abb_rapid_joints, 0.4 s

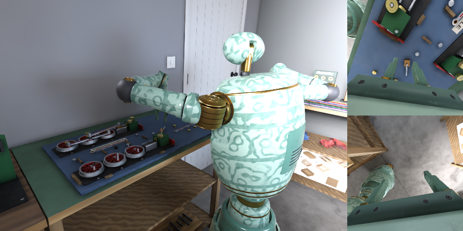R joints 106 135 -77 131 144 -130 -121, 170 -531 132, 2 -2 -100, -27 -96 2, 98. L joints 112 32 -95 105 -115 107 -31, 481 121 111, 0 1 -100, 93 36 0, 38. Torso joints 256. Base. Camera -324 817 508, 67 -66 -33, -70 -72 1
T_ROB_R: MoveAbsJ [105.5,135.0,-76.8,131.3,144.1,-129.6,-121.0], vmax, fine, tool0;
T_ROB_R: g_MoveTo 97.6;
T_ROB_L: MoveAbsJ [112.2,32.4,-95.5,104.9,-115.1,107.3,-31.0], vmax, fine, tool0;
T_ROB_L: g_MoveTo 38.2;
Set_torso [256.1];
Set_base [0.0,0.0,0.0];

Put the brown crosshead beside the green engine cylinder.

T_ROB_R: MoveAbsJ [105.5,135.0,-76.8,131.3,144.2,-129.6,-121.1], vmax, fine, tool0;
T_ROB_L: MoveAbsJ [106.5,25.6,-95.9,95.7,-118.7,104.0,-19.7], vmax, fine, tool0;
Set_base [-0.1,0.1,0.0];
